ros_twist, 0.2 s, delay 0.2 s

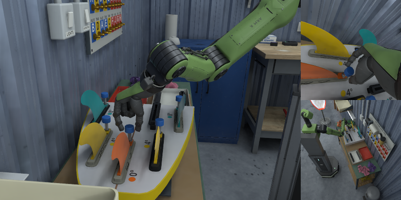R 464 -528 158, 0 0 -100, -16 -99 0, 11, tips 2 29 125, 27 66 126, 7 44 70, -10 42 62. Base. Camera 1016 -198 485, -84 -41 -36, -44 90 1

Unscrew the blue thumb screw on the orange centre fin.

twist: {linear: {x: 0.000, y: 0.000, z: 0.000}, angular: {x: 0.00, y: 0.00, z: 0.00}}
gripper: {position: 0.005}
thumb: {thumb_x: 0.003, thumb_y: 0.043, thumb_z: -0.005}
index: {index_x: 0.002, index_y: -0.045, index_z: -0.006}
middle: {middle_x: 0.000, middle_y: 0.000, middle_z: 0.000}
ring: {ring_x: 0.000, ring_y: 0.000, ring_z: 0.000}
cmd_vel: {linear: {x: 0.000, y: 0.000}, angular: {z: 0.00}}
